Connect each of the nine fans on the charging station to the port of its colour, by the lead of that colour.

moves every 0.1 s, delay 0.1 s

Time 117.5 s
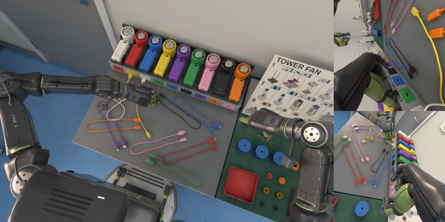C572 R573682293500600500419500559026t516519606i516575608m506544574r490540566l479539560e589664214 L491714336550567555429496570046t515495622i515410624m507457574r490460566l479461559e378661324

L550497466500514502500e552497515
L550500466500513502500t500501500
L550502466500512502500t500501500
L550505466501512502500t499501500
L549507467501512502500e557509499
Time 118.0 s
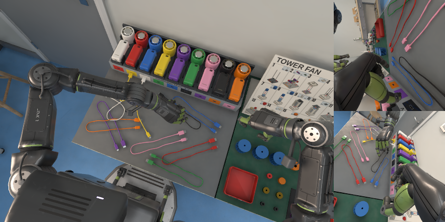C572 R573683293500600500419500559026t516519606i516575608m506544574r490540566l479539560e589663213 L520715318559570541449493585049t516497624i515409625m507457574r490460566l479461559e408662330

L549510467501512502500e557511494
L546512469501511502500e555517489
L542513472501509502500e549519486
L534510478501507501500e538514486
L523509484500505501500
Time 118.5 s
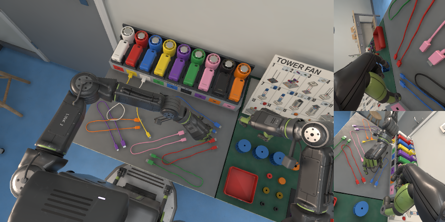C572 R573683293500600500419500559026t516519606i516575608m506544574r490540566l479539560e589664214 L545723301562572531466489593049t515497624i515409625m507457574r490460566l479461559e436670324

L513504490500503500500
hold
hold
hold
hold
